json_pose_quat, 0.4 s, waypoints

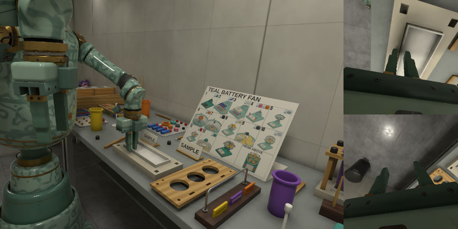R 357 -432 250, 3 0 -100, -8 100 0, 55. L 413 -31 45, 0 0 -100, 70 71 0, 15. Base. Camera 578 -788 395, -3 96 -26, 100 5 7
{"right": {"position": [0.357, -0.432, 0.250], "rotation": [0.016, -0.040, 0.999, 0.000], "gripper": 0.055}, "left": {"position": [0.413, -0.031, 0.045], "rotation": [0.002, 0.380, 0.925, 0.000], "gripper": 0.015}, "base": [0.000, 0.000, 0.000]}

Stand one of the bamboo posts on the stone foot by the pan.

{"right": {"position": [0.387, -0.287, 0.230], "rotation": [0.080, -0.193, 0.978, 0.007], "gripper": 0.020}, "left": {"position": [0.438, 0.024, 0.146], "rotation": [0.003, 0.380, 0.925, 0.000]}}
